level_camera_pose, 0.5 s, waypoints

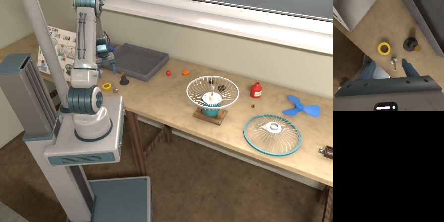R -382 873 1322, -1 100 -1, 92 1 39, 75. Base. Camera 1753, -3 66 75, 100 5 0
R404718580499600499592501539075 B500500500

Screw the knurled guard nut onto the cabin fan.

R397735584499600500581501558075
